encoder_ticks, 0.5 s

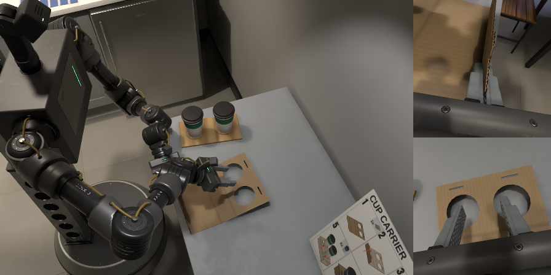R joints 85 43 -110 115 -24 -47 -64, 614 -186 895, 74 26 -62, 33 -95 -1, 52. L joints 21 1 -48 102 -43 -43 -146, 417 -174 816, 27 -81 -52, -95 -32 -1, 1. Torso joints 708. Camera 594 -930 2081, -3 61 -79, 100 -3 -7
3017,2537,801,3351,1775,1516,1321,52,2287,2062,1505,3204,1554,1556,389,1,708

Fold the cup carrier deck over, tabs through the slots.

3119,2364,837,3075,1454,1846,1486,55,2287,2060,1503,3196,1554,1550,391,0,708
